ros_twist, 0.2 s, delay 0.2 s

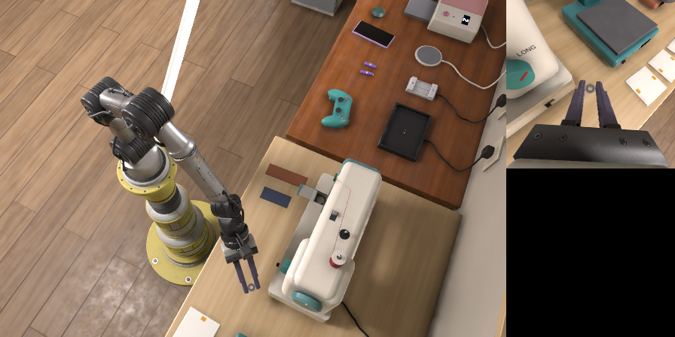R 434 -170 89, 50 -48 -72, -69 -73 0, 20. Camera 524 -312 1145, -20 38 -90, 89 45 -1

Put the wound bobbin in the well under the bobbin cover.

twist: {linear: {x: 0.010, y: 0.232, z: 0.038}, angular: {x: 0.01, y: 0.01, z: 0.65}}
gripper: {position: 0.016}
